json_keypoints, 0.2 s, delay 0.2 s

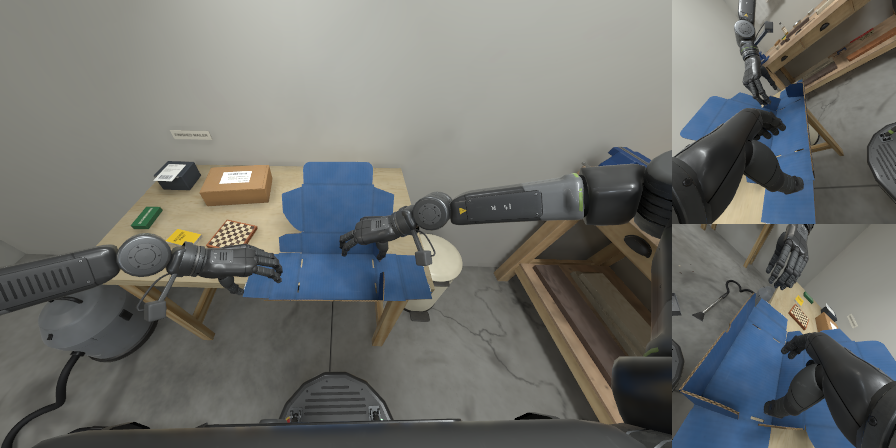R 413 -79 981, 11 11 -99, 14 98 13, 80, tips 15 -1 124, 24 94 125, 6 94 126, -10 40 66, -22 39 59. L 321 176 996, 7 -22 -97, -25 94 -23, 80, tips 14 0 124, 21 -94 125, 4 -95 125, -13 -95 122, -28 -96 107. Base. Head -1 48. Camera 71 -2 1481, 67 -1 -74, -2 -100 0
{"right": {"points": [400.2, -92.5, 1099.4, 406.1, -127.8, 974.4, 420.3, -29.7, 987.4], "thumb": [15.0, -0.8, 124.4], "index": [23.8, 94.4, 125.4], "middle": [6.2, 94.0, 125.6], "ring": [-9.8, 40.2, 66.5], "little": [-21.7, 38.9, 59.3]}, "left": {"points": [312.5, 202.2, 1112.6, 308.1, 222.9, 984.4, 333.3, 129.2, 1007.2], "thumb": [14.4, 0.4, 124.3], "index": [21.3, -94.1, 125.0], "middle": [3.9, -94.6, 125.3], "ring": [-12.7, -95.0, 121.7], "little": [-27.7, -96.0, 106.6]}, "base": [0.0, 0.0, 0.000], "head": [-0.018, 0.837]}

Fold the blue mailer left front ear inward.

{"right": {"points": [414.5, -43.1, 1037.4, 423.8, -93.1, 917.9, 426.7, 6.5, 917.9], "thumb": [15.3, -1.0, 124.1], "index": [23.7, 94.8, 125.3], "middle": [6.2, 93.9, 125.5], "ring": [-9.8, 40.3, 66.6], "little": [-22.0, 38.9, 59.7]}, "left": {"points": [307.7, 212.8, 1113.2, 302.1, 231.5, 984.7, 329.1, 138.3, 1008.9], "thumb": [14.6, 0.7, 124.3], "index": [21.4, -94.1, 125.0], "middle": [4.1, -94.4, 125.5], "ring": [-12.7, -94.7, 121.7], "little": [-27.6, -96.0, 106.9]}}
